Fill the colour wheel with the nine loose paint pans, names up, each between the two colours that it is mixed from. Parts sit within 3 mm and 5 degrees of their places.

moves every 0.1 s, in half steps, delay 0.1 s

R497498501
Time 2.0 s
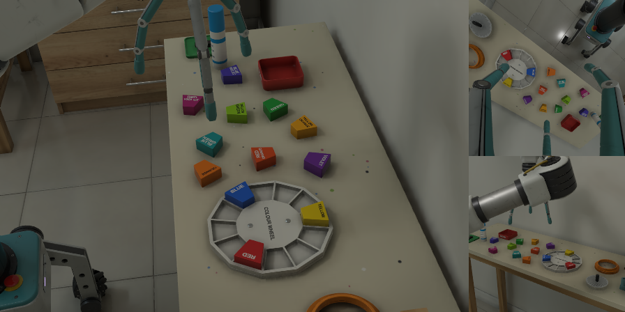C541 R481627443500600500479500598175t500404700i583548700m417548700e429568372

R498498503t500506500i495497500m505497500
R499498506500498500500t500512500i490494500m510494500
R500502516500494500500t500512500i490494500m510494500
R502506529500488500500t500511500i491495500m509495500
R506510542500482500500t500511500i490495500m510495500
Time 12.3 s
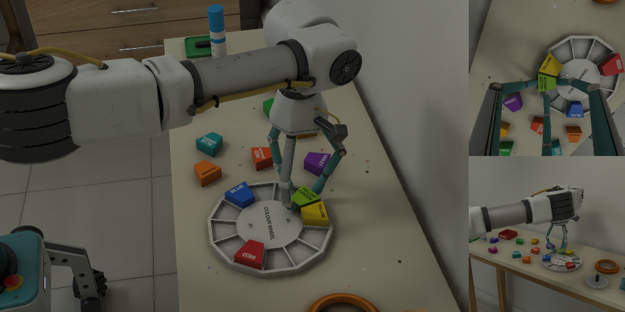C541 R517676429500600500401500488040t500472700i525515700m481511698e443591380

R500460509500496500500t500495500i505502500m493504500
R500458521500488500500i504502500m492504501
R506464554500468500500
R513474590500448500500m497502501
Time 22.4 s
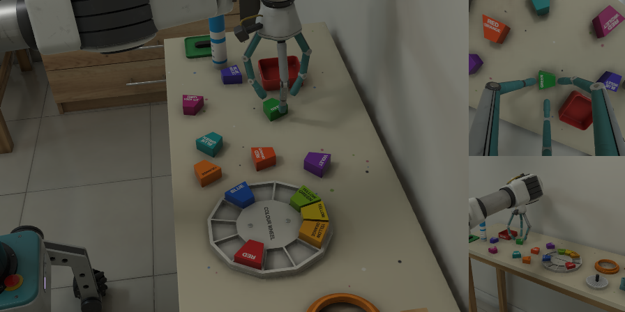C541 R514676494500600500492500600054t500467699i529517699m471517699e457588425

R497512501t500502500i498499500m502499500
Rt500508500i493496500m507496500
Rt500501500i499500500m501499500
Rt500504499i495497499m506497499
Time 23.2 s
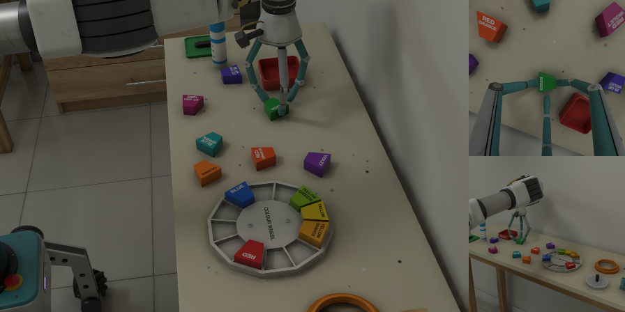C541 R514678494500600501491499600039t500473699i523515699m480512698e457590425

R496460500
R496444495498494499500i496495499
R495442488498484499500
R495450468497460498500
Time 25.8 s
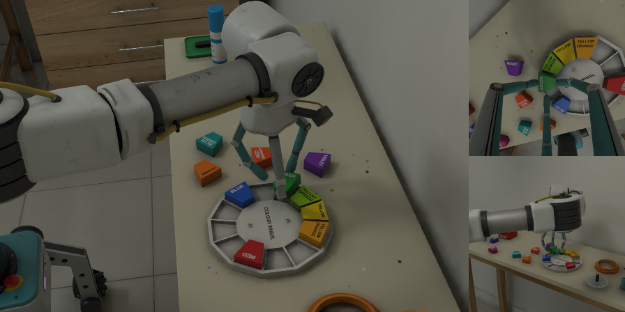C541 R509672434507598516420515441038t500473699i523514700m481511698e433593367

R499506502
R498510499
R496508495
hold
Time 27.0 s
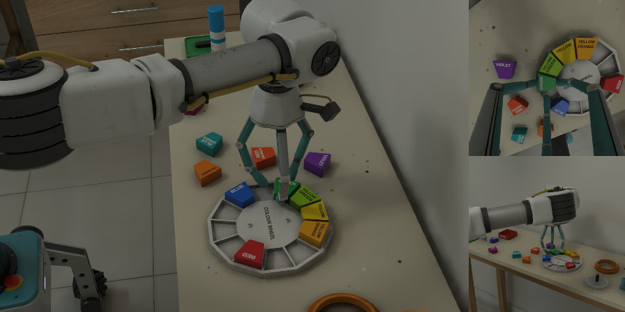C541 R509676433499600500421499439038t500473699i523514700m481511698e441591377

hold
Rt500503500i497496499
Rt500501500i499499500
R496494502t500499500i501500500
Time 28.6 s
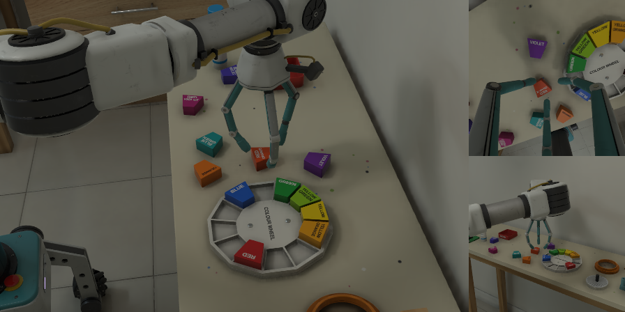C541 R505673452500600499425500433055t500466700i529517700m471517700e446588386

hold
hold
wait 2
R499504502
R499510502
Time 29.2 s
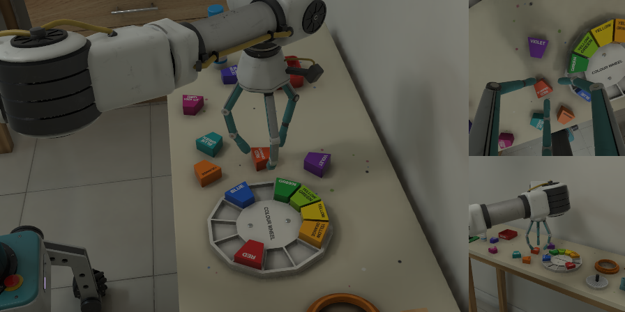C541 R505674453500600500425500433055t500466700i529517700m471517700e446588387

R499516502
R497518501
R497516501
R497512501t500503500i497498500m503498500
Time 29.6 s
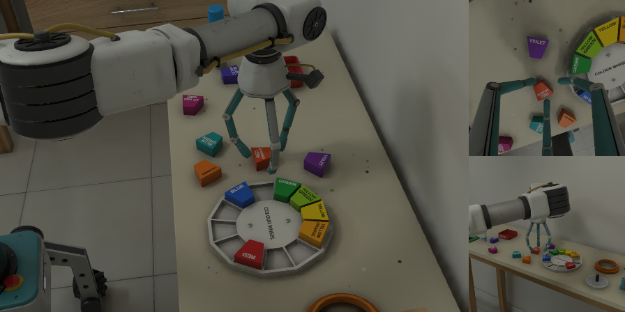C541 R506677453500600500425500433055t500466700i529517700m471517700e446590387

R499506502503500499500t500509500i492495500m507496500
Rt500503499i497498499m503498499
Rt500505498i494496498m506496498
R497494501t500504499i495497499m506496499
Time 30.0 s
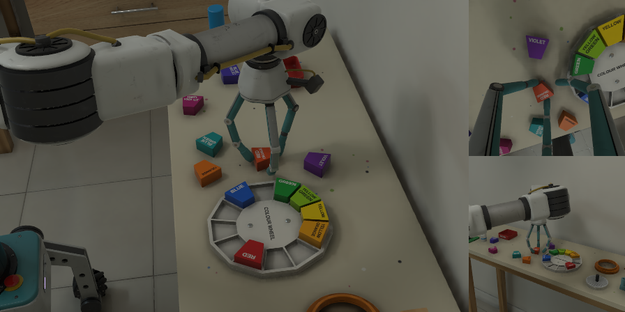C541 R506678453500600501425501433044t500471699i524514699m475514699e446591386

R496476502t500505499i495497499
R497458501t500504500
R498444495500496500500m504495499
R500442484499488502500
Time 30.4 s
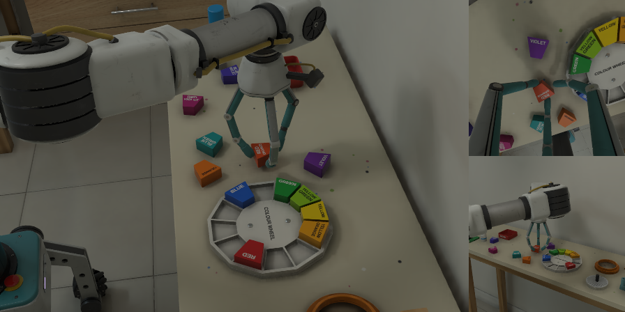C541 R506674453501600501426501433038t500473699i519511698m478515700e446590386

R505450455497466505500
R508462424496442507500
R512476390493414508500
R513488367492396509500e476500461
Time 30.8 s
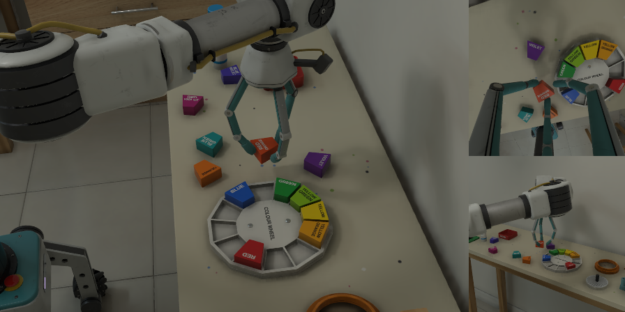C541 R507667444498600499443498418038t500473699i519511698m478515700e444587383

R513494356488384509500
R509498354486380508500
R506502359485382506500t500504499m503494498
R503508369486390504500
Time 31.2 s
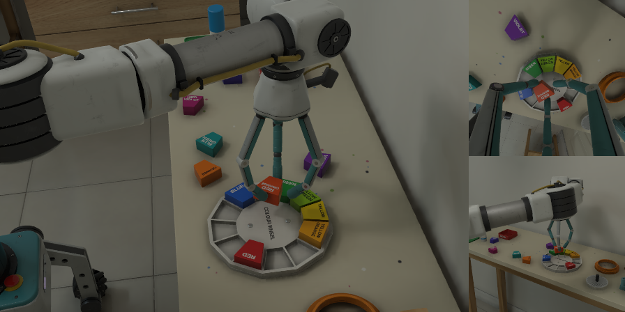C541 R509666418496599490508491401038t500473699i519511698m478515700e439587376

R499514396487412502500
R499518426490436501500
R498520460496464500500
R498520483497484501500
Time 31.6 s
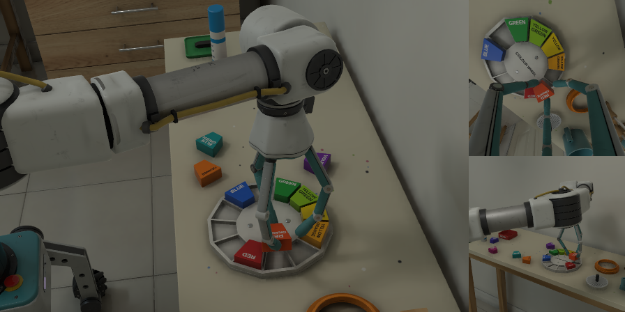C541 R510669400501599483555485418038t500473699i519511698m477514699e432589367

R498516496
R496512502
hold
R496500502
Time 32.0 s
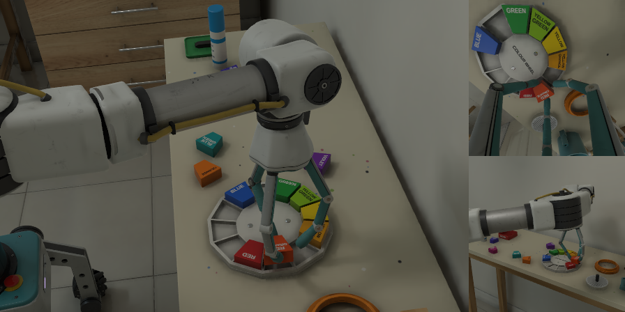C541 R510672398502598483558485420038t500473699i519511698m477514699e432590366

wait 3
R499500502
R502504501499500497500
R501508503
R498510503
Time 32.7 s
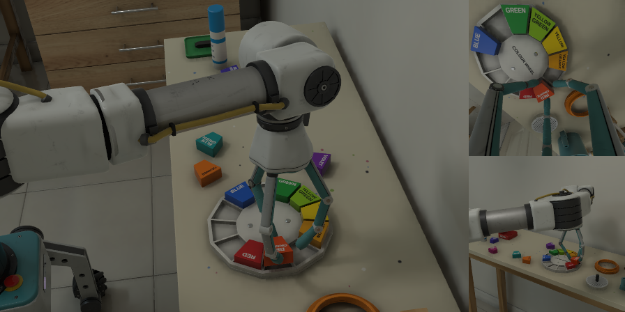C541 R510673398502598483558485420038t500473699i519511698m477514699e432591366

R497508505
R496504507502500501500
R497502505509500500500
R498504499517500503500
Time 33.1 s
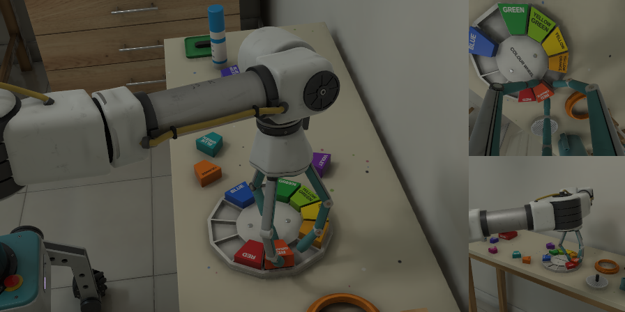C541 R510675399502598483558484420038t500473699i519511698m477514699e432591366

R498506492524500502500
R500506488529502502500
R498502492522500501500
hold
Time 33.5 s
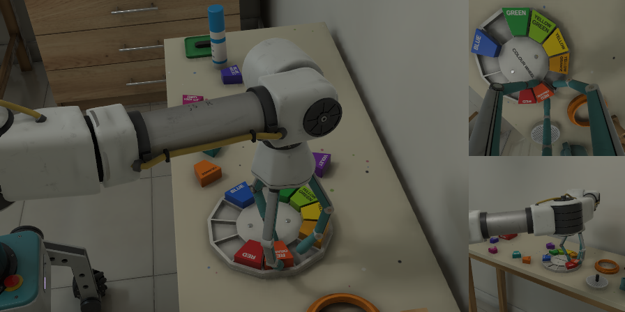C541 R510676399501600495558495419038t500473699i519511698m476514699e429594363

hold
hold
R499496502
hold
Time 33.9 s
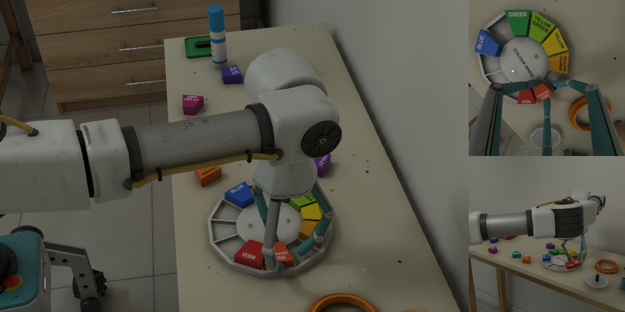C541 R510677399501600500558500419038t500473699i519511698m477514699e428595362

Rt500503499m503496499
Rt500501500m501499500
Rt500499500m499500500
R496494502t500499500i501501500m499501500
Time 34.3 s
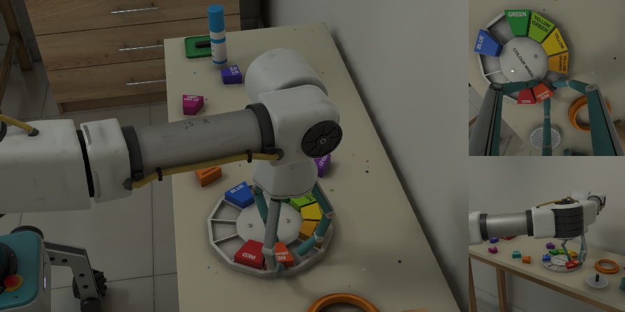C541 R510677398501600500558500419038t500473699i519511698m476514699e428595362

R496490502t500498500i502501500m498501500
R497480501t500498500i503502500m498501500e502490504
R499468502t500495500i507504500m496502500
R501458507i507504501m497501500
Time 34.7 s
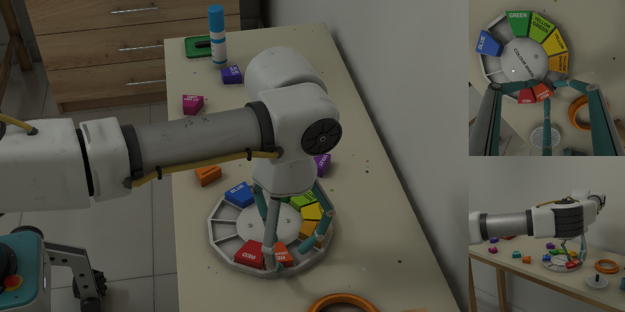C541 R510676399501600500558500419043t500471699i521512698m474516699e428594362

R501458519500502500500i506503501
R511462545i503502501
R519472575
R530482609499504502500i501501500
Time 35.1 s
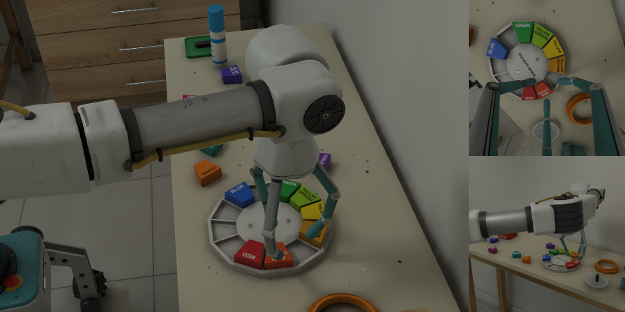C541 R511669401501600500557500418053t500467699i528516699m471517699e429591364

R538494632
R542502645500506500500i501500500
R542508648e568502603
R538514639501504498500e563504604
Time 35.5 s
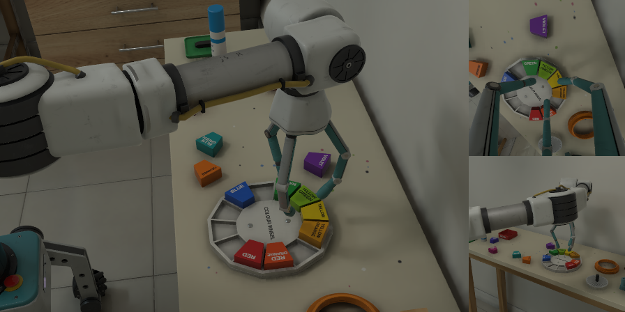C541 R518668422500600500556500417054t500467699i529517699m471517699e440590377

R534518623501504498500
R524520592
R516518562
R507514529
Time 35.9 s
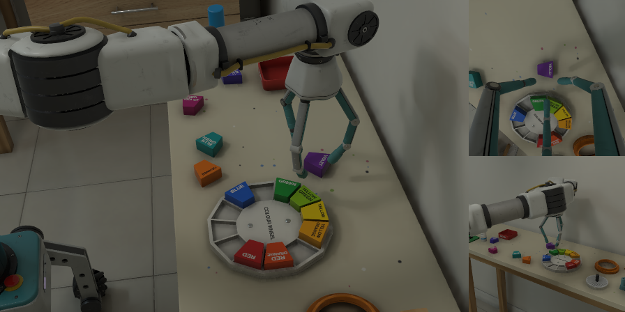C541 R524671444500600500553500415054t500467699i529517699m471517699e450591394

R500510512
hold
hold
hold
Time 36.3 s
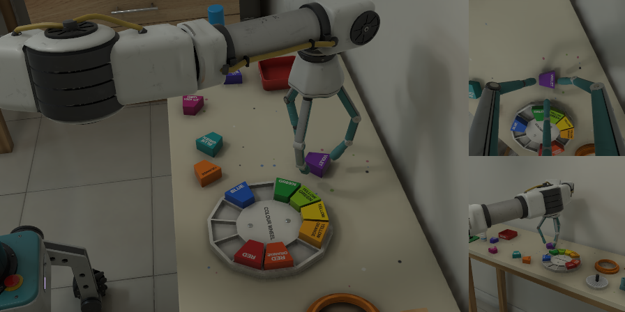C541 R525674448500600501553500415054t500467699i529517699m471517699e451592397

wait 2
R499504502
R499510502497500501500
R498516503
R496518502
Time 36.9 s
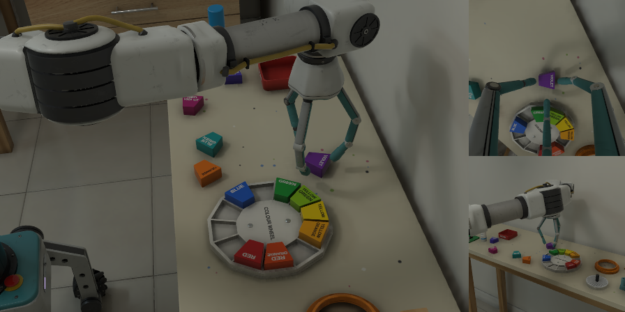C541 R526675448500600500553500415054t500467699i529517699m471517699e451593397

R496514502
R497510501t500502500i498499500m502499500
Rt500508500i493496500m507496500
Rt500501500i499500500m501499500
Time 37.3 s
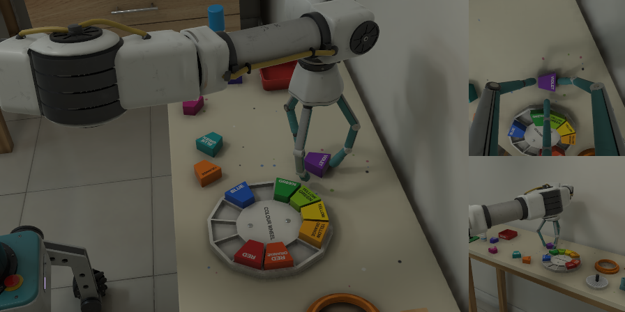C541 R526678448500600500553500415053t500467699i529516699m472517699e452594398

Rt500504499i495497499m505497499
Rt500504499i495497499m505497499
hold
R497494501
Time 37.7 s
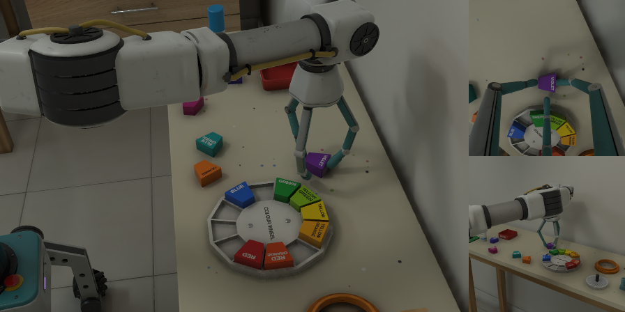C541 R526678448500600500553500415041t500472699i524514699m478513699e452594398

R497478501t500504500i496496500m502499500
R496460500i496495499
R493444501501506498500
R487442495499516497500
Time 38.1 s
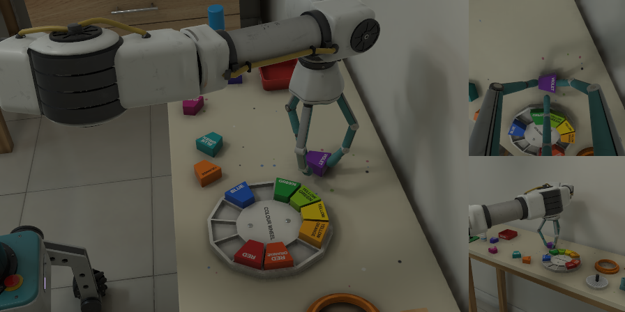C541 R526676447500600499553500415038t500473699i523515699m481511698e452593397

R469450485498540499500
R453462473497568498500
R435476461495598497500
R423488454493620496500e461480432
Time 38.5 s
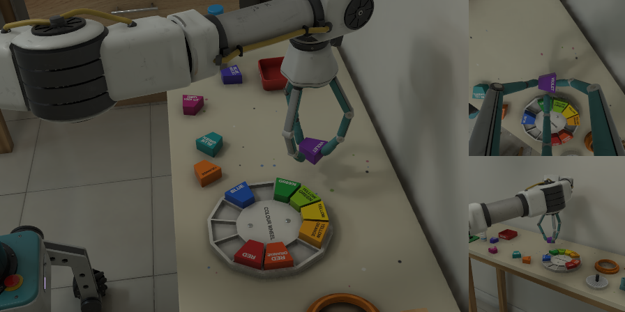C541 R522667445501600499535498406037t500473699i523514699m482511698e449589392

R417494451493634496500e462480437
R419496452492638498500
R425496450490640501500
R428496448489640503500
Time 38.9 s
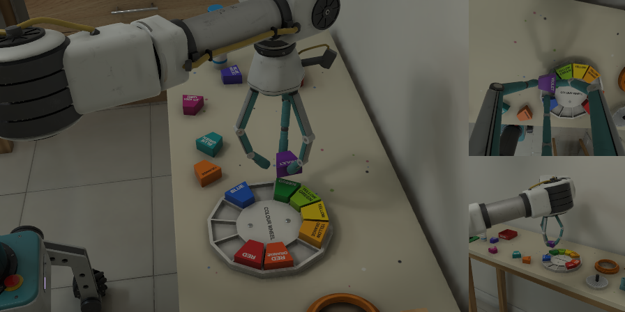C541 R509666436501600494462495408037t500473699i523514699m482511698e442585381

R432498445490642506500e472500461
R435498445492640507500t500504499i497494499e466504455
R440504443493636508500e464506454
R446510444495626509500
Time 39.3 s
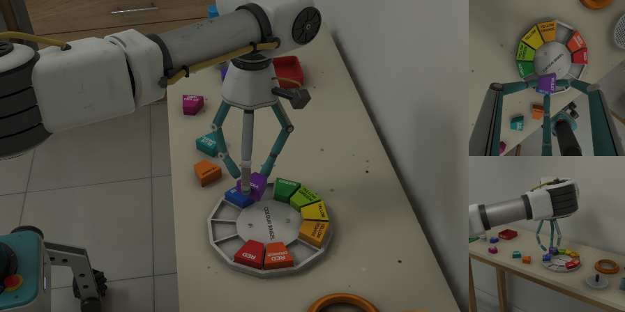C541 R496666427492599491406490468037t500473699i523514699m482511698e436584373

R458516453496600507500
R469518466497572505500
R480520482498542503500
R491520492
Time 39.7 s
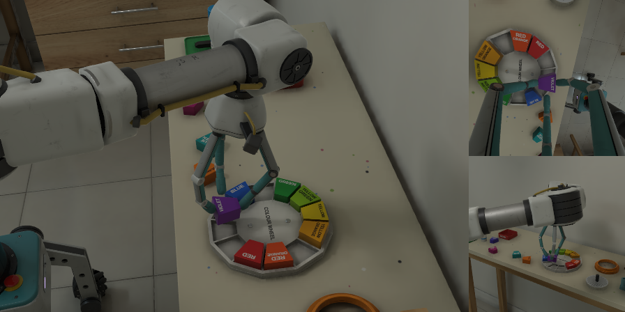C541 R488669418484599497406486531038t500473699i523514699m482511698e430587365

R497516498
R497510501
R496504502
hold
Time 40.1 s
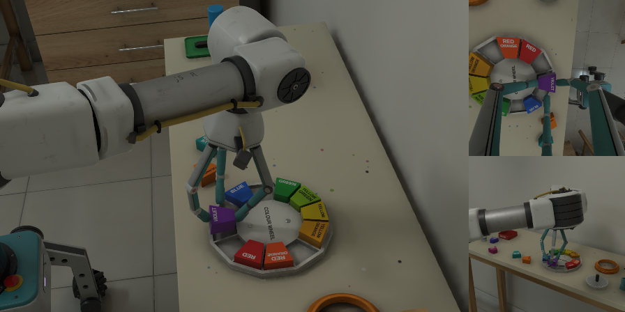C541 R487672417483598498409485539038t500473699i523514699m482511698e429588364

hold
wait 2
R499500502498502499500
R499502502497502501500
R499508502
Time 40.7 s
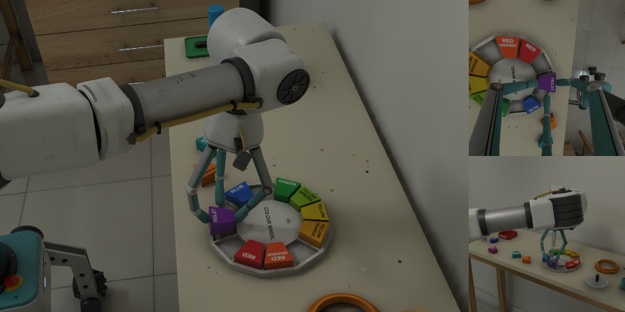C541 R487672417483598498409485539038t500473699i523514699m482511698e429588364

R502510501
R503508502
R504504500501500498500
R500502500500500491500
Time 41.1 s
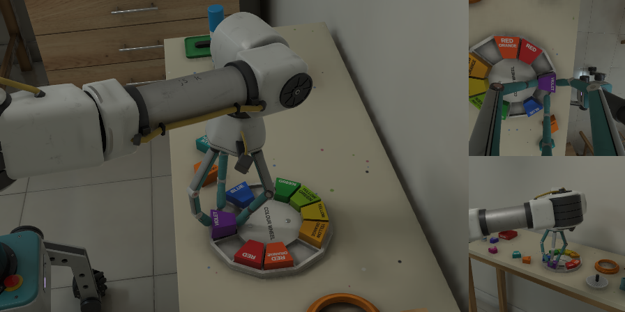C541 R487674417482598497410485540038t500473699i523514699m482511698e430589365

R496504500503500483500
R488506500503500474500
R486506501502500471500
R487502502503500479500
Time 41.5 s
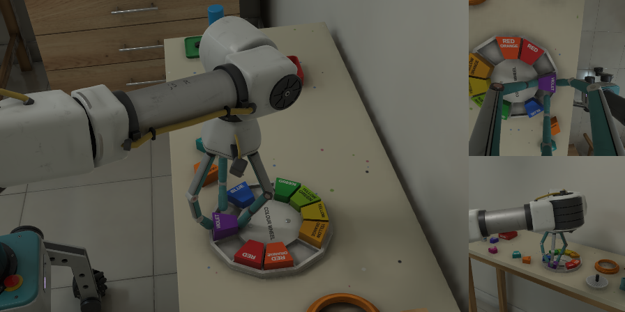C541 R488676417490599498409492540038t500473699i523514699m482511698e427590362

hold
hold
R499498502
hold
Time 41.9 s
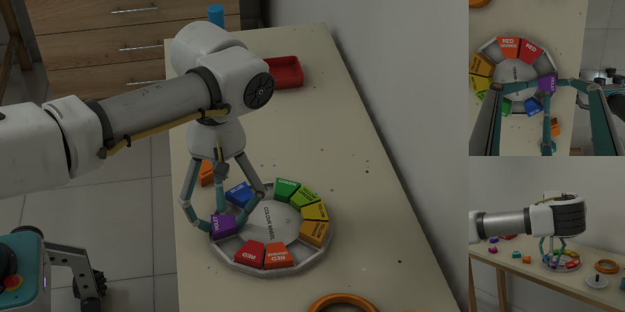C541 R487676417499600500408500540038t500473699i523514699m482511698e422590358

Rt500503500i497496499
Rt500501500i499499500
R497496501t500499500i501500500
R497494501t500499500i501501500m499501500
R497492501t500498500i502501500m498501500
R499478502t500497500i502501500m497502500
R498464503t500494500i505502500m493504500
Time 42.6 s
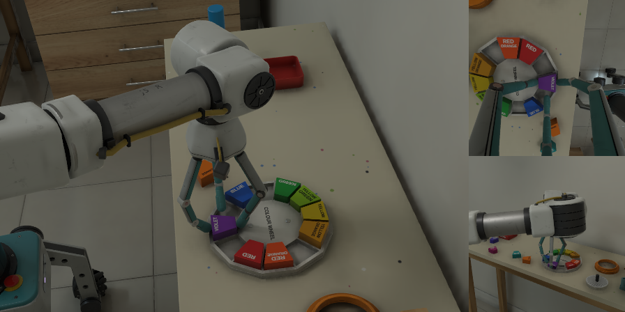C541 R487676417499600500408500540042t500471700i525516700m480512698e422590357

R497452510500502500500t500496500i504501500m492504501
R494452519499506502500m493504501e505480507
R487458548500514504500e523474524
R480466580500524509500
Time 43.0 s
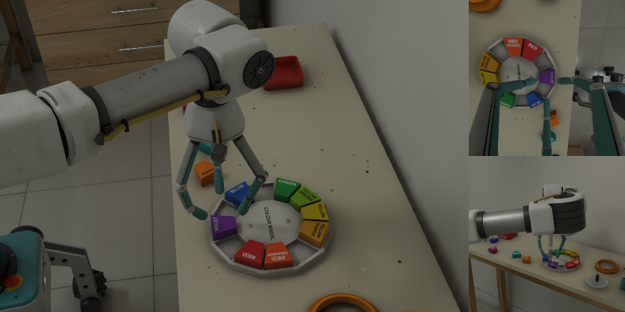C541 R487669419499600500409499542054t500466700i529517700m472516699e422588358

R472478618501534514500
R467486643502542517500
R464492657501546519500
R463494663500548521500e575484600
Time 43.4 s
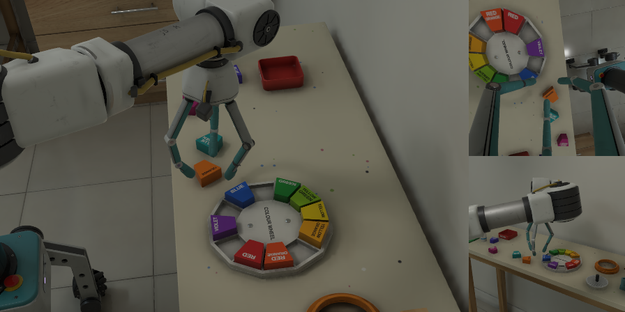C541 R482665439491600501420492559055t500466700i529517700m471517699e431584367

R463496663498548520500
R463500663497548521500
R463506663495548520500
R462512660494546522500
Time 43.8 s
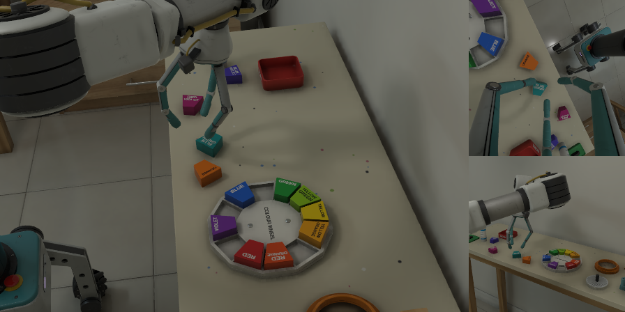C541 R475665467479598503442485580055t500466700i529517700m471517699e444581386

R465520650494544519500e547512616
R468524634495538518500e538520604
R476526599496530511500e526520577
R482524564498518508500
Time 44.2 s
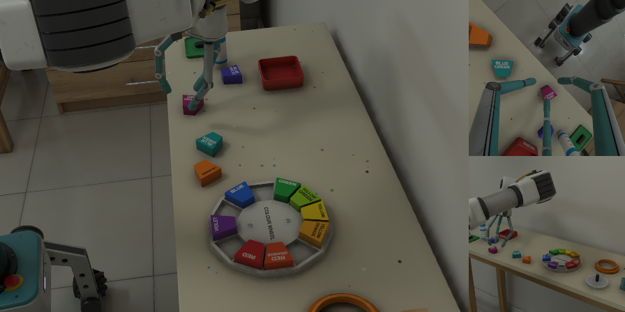C541 R469669493469595506466483592055t500466700i529517700m471517699e453583407

R491518532500510504500
R496514511
hold
R497502501
